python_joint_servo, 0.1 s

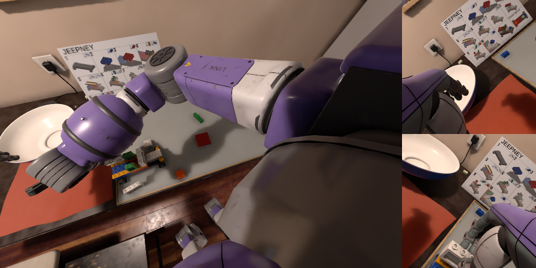R joints 96 0 -103 93 38 -94 114, 454 99 128, 1 -2 -100, 96 -27 1, 11, tips 16 33 124, 24 59 125, 7 58 125, -10 43 56. L joints 97 73 -84 102 86 -46 -2, 515 309 222, 0 0 -100, -87 50 0, 96, tips 15 12 123, 21 -106 124, 4 -106 125, -13 -107 122. Torso joints 465. Base. Head -41 61. Camera 120 -43 585, 37 -32 -87, -66 -75 0
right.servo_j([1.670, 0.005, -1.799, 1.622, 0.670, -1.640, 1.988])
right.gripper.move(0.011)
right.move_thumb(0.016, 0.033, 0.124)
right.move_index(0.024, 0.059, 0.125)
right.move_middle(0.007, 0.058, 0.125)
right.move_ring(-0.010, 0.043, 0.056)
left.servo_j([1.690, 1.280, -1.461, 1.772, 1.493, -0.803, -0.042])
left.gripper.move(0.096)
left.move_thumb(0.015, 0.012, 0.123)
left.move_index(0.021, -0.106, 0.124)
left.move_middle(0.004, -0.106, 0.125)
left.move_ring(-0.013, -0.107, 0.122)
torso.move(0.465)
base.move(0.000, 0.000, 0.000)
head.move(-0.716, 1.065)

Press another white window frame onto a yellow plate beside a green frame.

right.servo_j([1.661, 0.004, -1.805, 1.615, 0.660, -1.632, 1.990])
right.gripper.move(0.000)
right.move_thumb(0.016, 0.049, 0.118)
right.move_index(0.023, 0.052, 0.122)
right.move_middle(0.006, 0.049, 0.122)
right.move_ring(-0.010, 0.042, 0.056)
